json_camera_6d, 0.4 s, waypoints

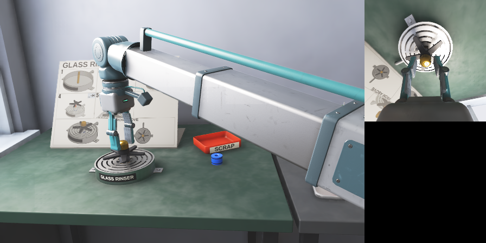R -154 51 815, 6 95 29, -53 28 -80, 40. Base. Camera 362, -6 -95 -29
{"arm": {"position": [-0.154, 0.051, 0.815], "rotation": [0.845, 0.110, -0.523, -0.532, 0.277, -0.800], "gripper": 0.040}, "base": [0.000, 0.000, 0.000]}

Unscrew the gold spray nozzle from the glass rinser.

{"arm": {"position": [-0.154, 0.050, 0.815], "rotation": [0.826, 0.121, -0.550, -0.560, 0.274, -0.782], "gripper": 0.000}, "base": [0.000, 0.000, 0.000]}
